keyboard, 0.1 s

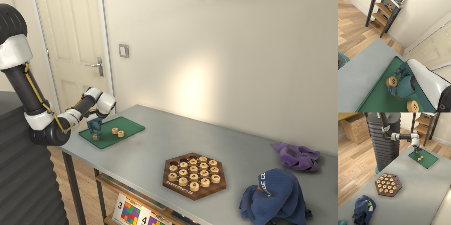R -378 552 993, 0 100 0, -81 0 58, 15, tips 15 26 124, 16 67 126, 6 44 69, -10 40 61, -21 40 55. Base. Camera 1359, 0 40 92, 100 1 0

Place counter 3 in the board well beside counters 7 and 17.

> d1 r6 x15
